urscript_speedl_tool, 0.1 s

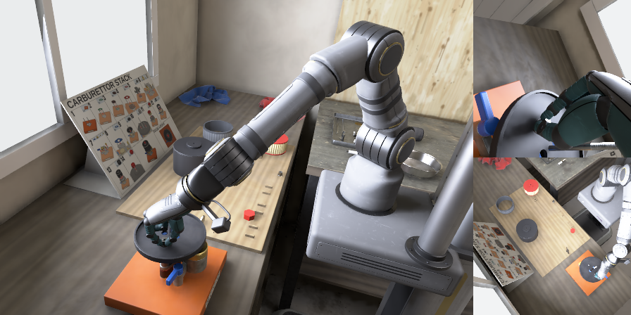R -95 463 480, -2 99 17, -100 0 -9, 0, tips 15 31 103, 15 46 105, 5 37 54. Base. Camera 1430, 4 49 87, 100 -9 0

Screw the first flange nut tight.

speedl(in_tool([0.000, 0.000, 0.000, 0.12, 0.01, 0.71]), a=5)
rq_move(255)
set_thumb([0.000, 0.000, 0.000])
set_index([0.000, 0.000, 0.000])
set_middle([0.000, 0.000, 0.000])
set_base([0.000, 0.000, 0.00])
